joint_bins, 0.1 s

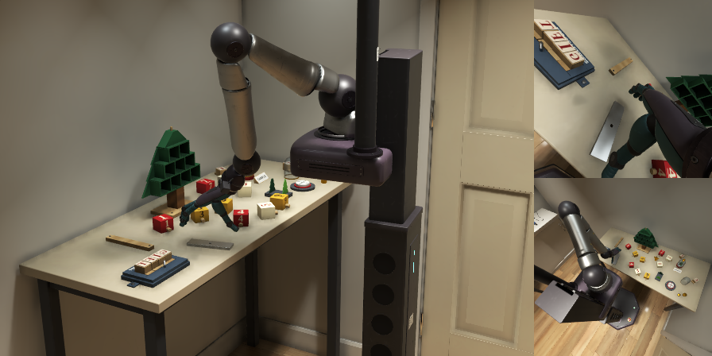R joints -49 62 -16 128 15 -40 22, 391 155 51, 1 -5 -100, 99 14 1, 96, tips 15 -33 109, 21 126 110, 4 126 111, -13 126 109, -30 121 88. Torso joints 814. Base. Camera -609 1922 863, 40 -86 -31, -91 -42 -1

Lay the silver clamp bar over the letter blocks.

129 135 130 124 129 125 129 255 128 126 126 128 128 128 128 128 128 128 128 128 128 128 128 128 128 128 128
